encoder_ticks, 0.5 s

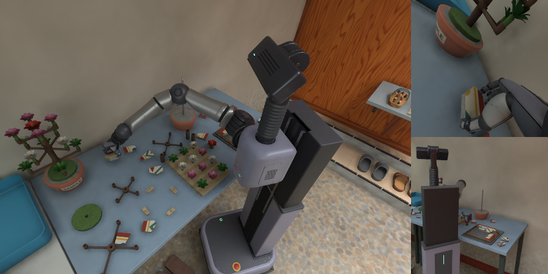R joints 113 40 29 71 -95 -35 70, 633 -345 44, 0 0 -100, 87 -49 0, 38, tips 13 4 105, 13 73 106, 6 37 58, -8 34 52. Torso joints 726. Base. Camera 411 446 867, -22 -69 -69, -96 26 5
3338,2504,2382,2855,962,1655,2846,38,13,4,105,13,73,106,6,37,58,-8,34,52,726,0,0,2048

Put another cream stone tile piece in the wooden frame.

3729,2758,2263,3136,913,1504,2705,24,14,19,104,14,58,105,6,37,55,-8,34,49,725,0,0,2048
